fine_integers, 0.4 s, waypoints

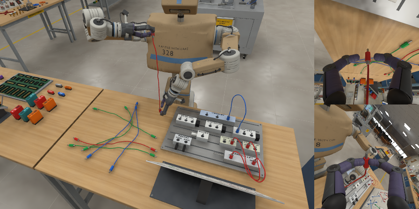R 355 -88 528, -42 88 -20, 64 45 62, 6, tips 0 -12 129, 0 11 130. L 385 -63 78, 2 -44 -90, 99 13 -5, 31, tips 0 24 130, 0 -23 131. Base. Camera 1177 97 871, -72 -16 -68, -19 98 -4
35481,-8787,52792,-4239,-19208,-12686,637,0,-1233,12900,0,1064,12983,38507,-6336,7766,18329,21021,-4763,3095,0,2407,12996,0,-2348,13080,0,0,0

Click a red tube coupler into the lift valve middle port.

35485,-8747,52799,-4242,-19211,-12682,0,0,194,11989,0,-1234,11090,38606,-6864,7566,18288,20999,-4742,3139,0,2449,13069,0,-2377,13105,5,-4,-5
